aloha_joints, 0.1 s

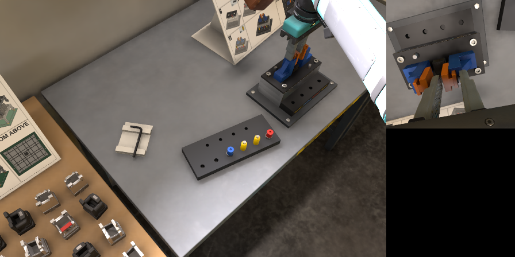R joints 43 14 78 0 88 -30, 604 -503 157, 0 1 -100, 22 98 1, 26. Camera 428 200 823, 32 -44 -84, -81 -59 0
[0.749, 0.245, 1.355, 0.004, 1.544, -0.526, 0.24]

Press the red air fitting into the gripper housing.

[0.748, 0.245, 1.344, 0.004, 1.555, -0.526, 0.29]
